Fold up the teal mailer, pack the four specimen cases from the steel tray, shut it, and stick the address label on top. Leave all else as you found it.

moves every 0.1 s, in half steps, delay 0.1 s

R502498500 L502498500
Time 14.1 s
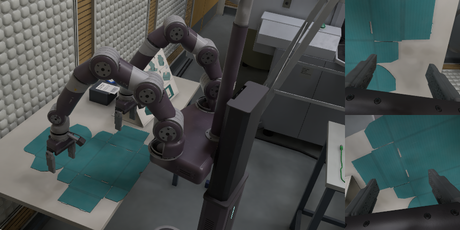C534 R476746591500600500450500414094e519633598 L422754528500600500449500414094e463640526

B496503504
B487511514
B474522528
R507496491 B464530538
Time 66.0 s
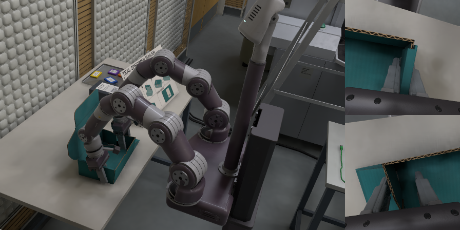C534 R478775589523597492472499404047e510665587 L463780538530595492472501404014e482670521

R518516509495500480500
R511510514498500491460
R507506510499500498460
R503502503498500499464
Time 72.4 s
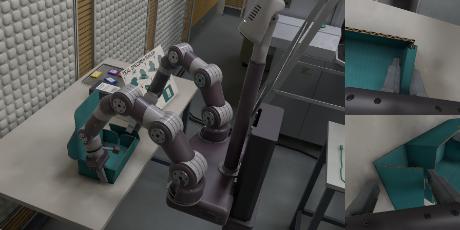C534 R481771607460571442480432430092e528669619 L463779538531595491471500404014e482670521

R498508487
R496502484500500500503
R495496482
R496488486
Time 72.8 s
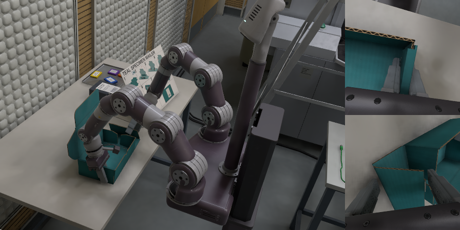C534 R481772606460572443480433429094e528668618 L463779538531595491471500404014e481670521

R495480490
R496476486
R496476484
R495476482
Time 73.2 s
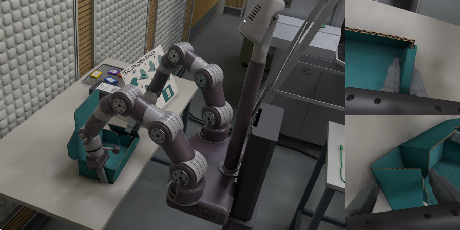C534 R480769604460572443479433429094e528666616 L463779538531595491471500404014e481670521

hold
hold
hold
R494486484
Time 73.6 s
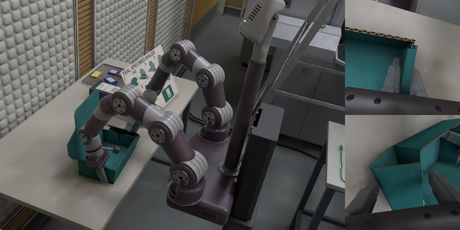C534 R480766603460573444479433429094e529663614 L463779538531595491471500404014e481670521

R492472477
R490468470
R489470466
R488472463
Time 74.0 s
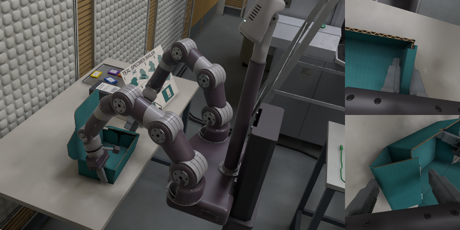C534 R479761601460573444479433429094e530660611 L463779538531595491471500404014e481670521

R488478461
R489488472
R494498484
hold
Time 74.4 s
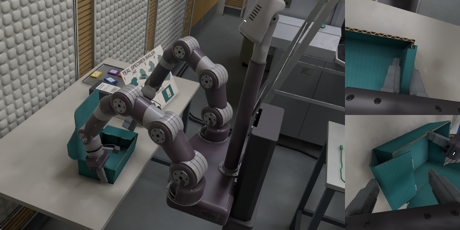C534 R478756595460573444479433429094e531656607 L463779538531595491471500404014e481670521

hold
R499494504498498501500
R503490520
R508504538
